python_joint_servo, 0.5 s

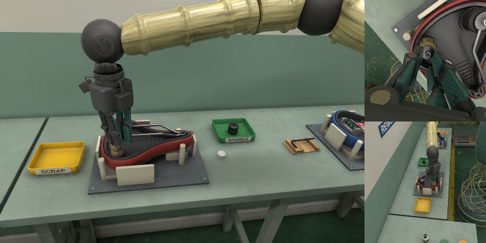R joints 101 -10 81 81 106 83 56, 595 369 127, -6 -3 -100, 55 -84 -1, 18. Torso joints 599. Camera 87 383 511, 78 -27 -56, -30 -95 5
arm.servo_j([1.760, -0.172, 1.405, 1.421, 1.848, 1.441, 0.971])
arm.gripper.move(0.018)
torso.move(0.599)

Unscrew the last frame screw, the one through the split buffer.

arm.servo_j([1.811, -0.178, 1.349, 1.423, 1.922, 1.324, 1.962])
